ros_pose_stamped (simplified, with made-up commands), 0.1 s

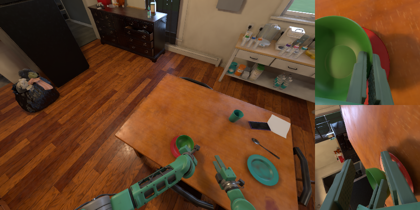R 580 -172 889, 76 51 -41, -34 -23 -91, 42. L 574 -31 835, 66 -6 -75, -41 -86 -30, 6. Base. Camera 263 38 1639, 51 31 -80, 52 -86 0
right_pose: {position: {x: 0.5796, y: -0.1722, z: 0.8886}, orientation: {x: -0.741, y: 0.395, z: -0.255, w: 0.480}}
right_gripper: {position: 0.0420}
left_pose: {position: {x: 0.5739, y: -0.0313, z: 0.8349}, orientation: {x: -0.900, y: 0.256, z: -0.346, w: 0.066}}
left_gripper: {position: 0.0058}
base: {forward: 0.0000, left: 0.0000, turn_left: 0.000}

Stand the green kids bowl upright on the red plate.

right_pose: {position: {x: 0.5797, y: -0.1715, z: 0.8887}, orientation: {x: -0.740, y: 0.395, z: -0.255, w: 0.480}}
left_pose: {position: {x: 0.5741, y: -0.0310, z: 0.8353}, orientation: {x: -0.900, y: 0.256, z: -0.346, w: 0.067}}
left_gripper: {position: 0.0005}
base: {forward: 0.0000, left: 0.0002, turn_left: 0.000}
